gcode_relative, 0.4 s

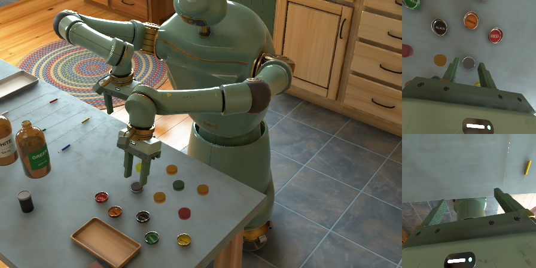R 525 -98 861, 0 0 -100, 0 -100 0, 110. L 729 87 850, 25 -2 -97, -12 -99 -1, 44. Camera 1507 736 1730, -70 -40 -60, -50 87 0

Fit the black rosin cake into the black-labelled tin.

T1 G91 G1 X0.0 Y-0.1 Z0.0
T2 G91 G1 X0.5 Y-0.9 Z-1.7
